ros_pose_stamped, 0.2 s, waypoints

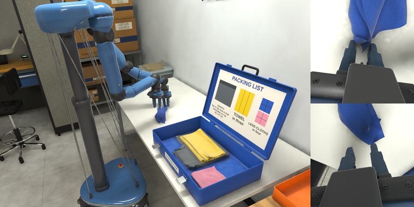R 404 -96 127, 0 -1 -100, 71 -70 0, 32. L 555 82 26, 5 -2 -100, -66 75 -5, 25. Base. Camera -101 -1467 850, 30 85 -43, 93 -37 -7
right_pose: {position: {x: 0.4043, y: -0.0961, z: 0.1269}, orientation: {x: 0.923, y: 0.386, z: -0.002, w: 0.002}}
right_gripper: {position: 0.0319}
left_pose: {position: {x: 0.5552, y: 0.0816, z: 0.0257}, orientation: {x: -0.352, y: 0.936, z: -0.019, w: 0.019}}
left_gripper: {position: 0.0253}
base: {forward: 0.0000, left: 0.0000, turn_left: 0.000}

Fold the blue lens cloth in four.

right_pose: {position: {x: 0.4042, y: -0.0966, z: 0.1272}, orientation: {x: 0.920, y: 0.393, z: 0.001, w: 0.004}}
left_pose: {position: {x: 0.5549, y: 0.0815, z: 0.0163}, orientation: {x: -0.352, y: 0.936, z: -0.020, w: 0.020}}
base: {forward: -0.0001, left: 0.0000, turn_left: 0.000}
